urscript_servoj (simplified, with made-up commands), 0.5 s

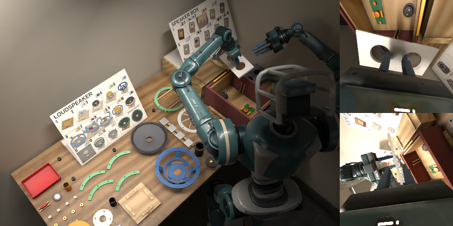R joints 94 39 -81 74 -40 69 31, 548 -76 313, -2 86 -51, 0 -51 -86, 32. L joints 99 23 -82 74 110 -82 -18, 534 21 268, 1 -43 -90, 95 28 -12, 29. Torso joints 379. Base. Camera -573 504 1430, 58 -8 -81, -14 -99 0
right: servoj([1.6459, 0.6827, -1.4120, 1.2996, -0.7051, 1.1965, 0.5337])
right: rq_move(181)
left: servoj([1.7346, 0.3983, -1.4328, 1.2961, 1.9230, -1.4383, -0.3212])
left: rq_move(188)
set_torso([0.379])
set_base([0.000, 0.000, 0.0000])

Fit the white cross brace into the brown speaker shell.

right: servoj([1.6431, 0.6829, -1.4095, 1.3026, -0.7032, 1.1898, 0.5333])
left: servoj([1.6929, 0.4096, -1.3565, 1.3596, 1.9195, -1.4092, -0.5827])
left: rq_move(255)
set_base([0.000, 0.000, -0.0002])
